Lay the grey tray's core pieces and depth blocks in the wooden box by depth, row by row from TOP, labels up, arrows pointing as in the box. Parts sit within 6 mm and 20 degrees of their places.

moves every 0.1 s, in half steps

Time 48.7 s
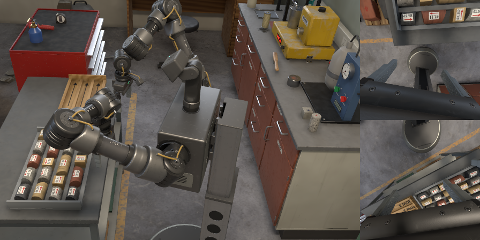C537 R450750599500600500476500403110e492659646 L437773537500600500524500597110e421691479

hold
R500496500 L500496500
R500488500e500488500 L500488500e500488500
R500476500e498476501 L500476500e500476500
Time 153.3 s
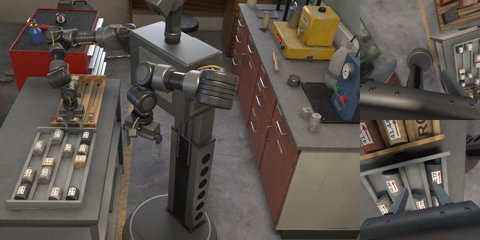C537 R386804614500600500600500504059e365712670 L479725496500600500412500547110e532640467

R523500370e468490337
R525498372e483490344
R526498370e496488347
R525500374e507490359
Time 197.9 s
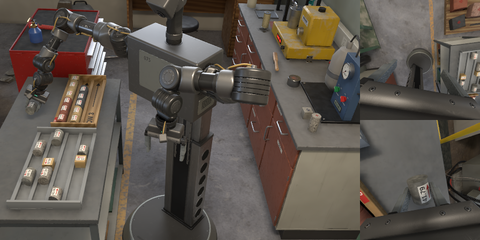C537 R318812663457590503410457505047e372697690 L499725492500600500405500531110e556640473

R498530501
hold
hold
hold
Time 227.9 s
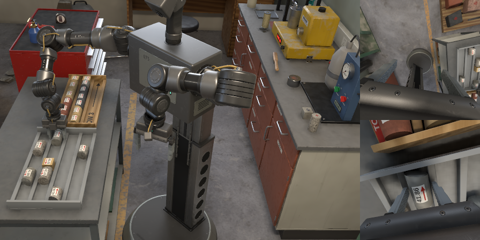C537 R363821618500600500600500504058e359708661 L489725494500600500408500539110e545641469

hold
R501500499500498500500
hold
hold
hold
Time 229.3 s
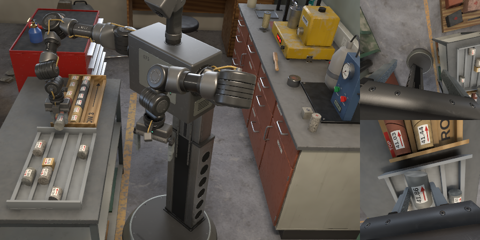C537 R369800625500600500600500504047e363697675 L489725493500600500408500539110e545640469

R575486598
R580496601
R579500596
R573510591
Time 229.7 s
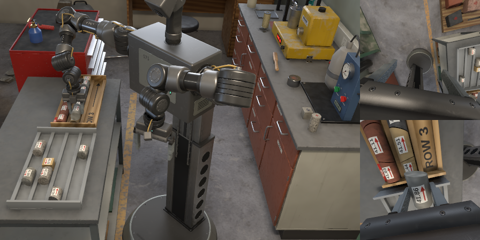C537 R385799645500600500600500504047e375697695 L489725494500600500408500539110e545640469

R565520582
R548528560
R525530534
R508520514
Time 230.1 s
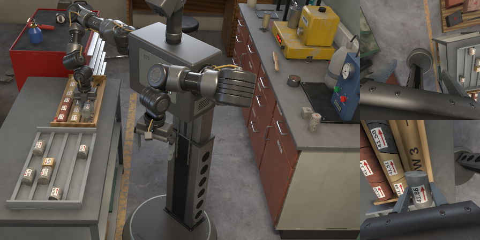C537 R393805657500600500600500504047e383696704 L489725494500600500408500539110e545640469

hold
R501498499
hold
hold
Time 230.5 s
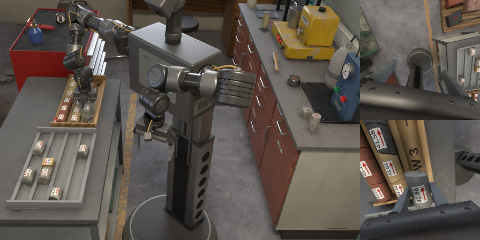C537 R393806656500600500600500504047e383696705 L489725493500600500408500539110e545640469

hold
R499510499
R499522499
R501532499
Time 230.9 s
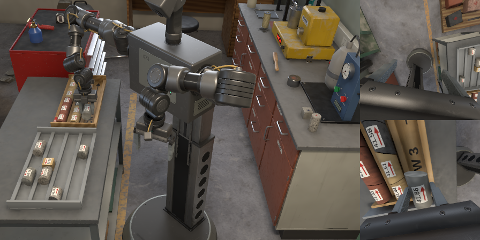C537 R393809656500600500600500504047e382697703 L489725494500600500408500539110e545640469

R501536499
R501538499
R501538499
R500534497e486518480
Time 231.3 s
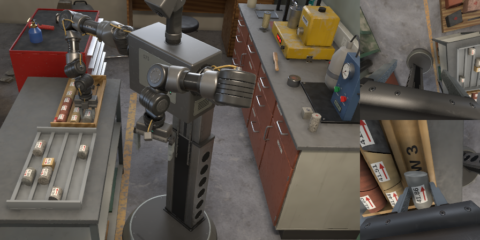C537 R393817656500600500600500504047e377700697 L489725494500600500408500539110e545640469

R500528497e493520484
R501518499
R501510499
R500504497
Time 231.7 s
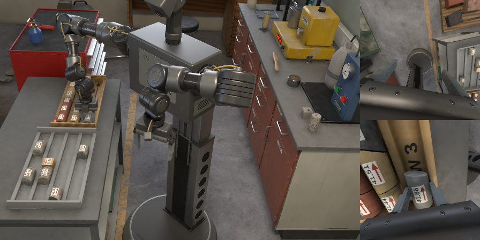C537 R393821656500600500600500504047e375703694 L489725494500600500408500539110e545640469

hold
hold
R500498500
hold
hold
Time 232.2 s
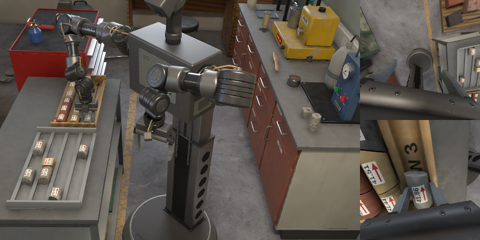C537 R393821656500600500600500504047e375703694 L489725494500600500408500539110e545641469

hold
R500500500500500500512
hold
hold
hold
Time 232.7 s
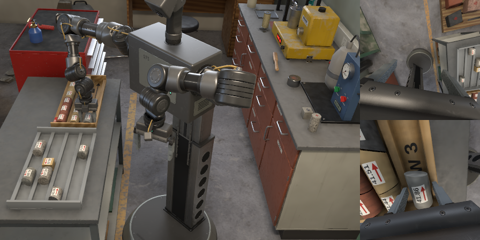C537 R393821656500600500600500504059e375704694 L489725493500600500408500539110e545640469

hold
hold
R501482501
R503462500
R501440499
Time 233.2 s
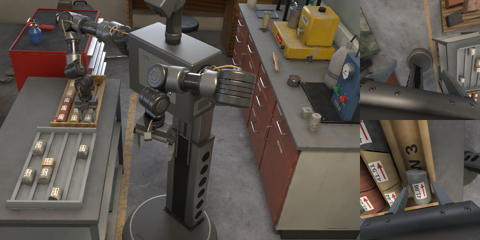C537 R393816656500600500600500504059e376701696 L489725493500600500408500539110e545640469

R499432493
R492440466
R485458431
R481478398
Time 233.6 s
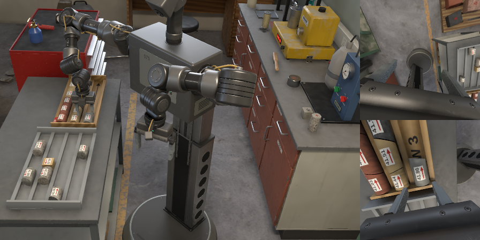C537 R391805647500600499600500504059e376699697 L490725494500600500408500539110e545641469

R484490381
R492496370e424538358
R503498370
R516500374
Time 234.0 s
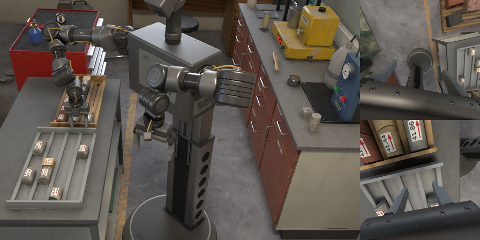C537 R390805624500600500600500504059e362706671 L489725493500600500408500539110e544640469

R529502376
R534506384
R536510397
R531516424
